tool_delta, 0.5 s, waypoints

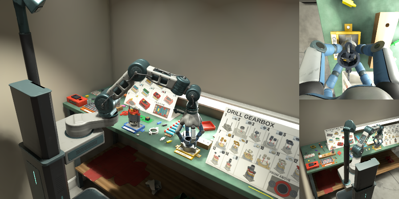R 220 710 1074, 0 100 0, 100 0 9, 50, tips 0 -35 157, 34 0 157, 0 34 157, -36 0 157. Base. Camera 791, 1 41 91, 100 -1 0

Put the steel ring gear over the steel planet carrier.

R500500517500500500485t500511496i486503495m499484494r515503495 B500500500
